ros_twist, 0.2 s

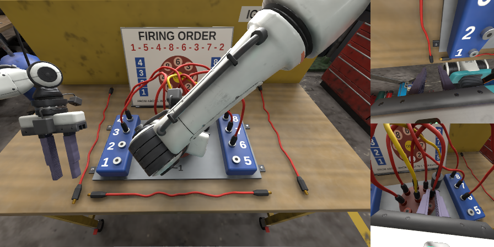R 437 -20 116, 68 -25 -69, -34 -94 0, 17. L 310 327 83, -63 -7 -77, 11 -99 0, 38. Base. Head 0 50. Camera 147 0 491, 64 0 -77, 0 -100 0

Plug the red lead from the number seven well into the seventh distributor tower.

right_twist: {linear: {x: -0.004, y: 0.000, z: 0.005}, angular: {x: 0.00, y: 0.00, z: 0.00}}
right_gripper: {position: 0.027}
left_twist: {linear: {x: -0.021, y: 0.000, z: -0.049}, angular: {x: 0.00, y: 0.00, z: 0.00}}
left_gripper: {position: 0.038}
cmd_vel: {linear: {x: 0.000, y: 0.000}, angular: {z: 0.00}}
head: {pan: 0.00, tilt: 0.00}
